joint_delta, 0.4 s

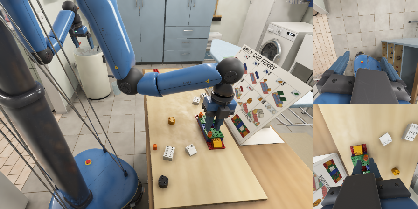R joints 74 10 102 0 -112 69, 190 -611 96, 0 0 -100, -59 81 0, 24. L joints 15 -3 129 0 -114 5, 412 304 160, 21 6 -98, 34 -94 2, 94. Torso joints 781. Base. Camera -294 -650 531, 69 39 -61, 51 -86 2

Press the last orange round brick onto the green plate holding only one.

R499499504500497501500 L504500499502501497500 B500503498
